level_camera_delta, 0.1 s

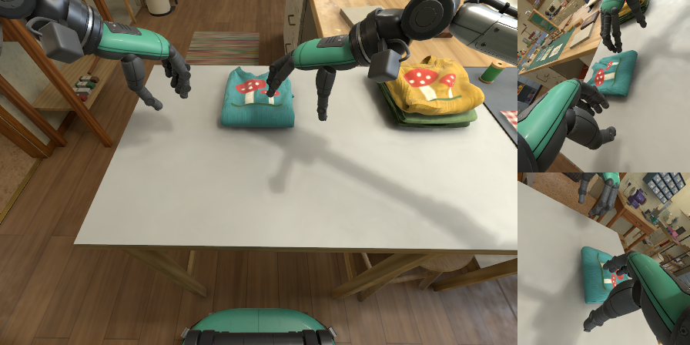R 73 297 363, -15 98 8, -87 -18 46, 95, tips 15 -8 124, 21 100 126, 4 104 126, -12 104 121, -29 103 103. L -160 277 352, 6 100 5, -77 8 -63, 33, tips 15 -23 124, 21 -71 125, 4 -71 125, -13 -71 122, -28 -73 109. Base. Head 0 46. Camera 1240, 0 83 56, 100 0 0

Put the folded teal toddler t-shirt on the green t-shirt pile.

R502500500501503501480t500511500i500489499m500489499r500487500l501493504 L507501501501498498509t500505500i500495500m500495500r500495500l500496500 B500500500
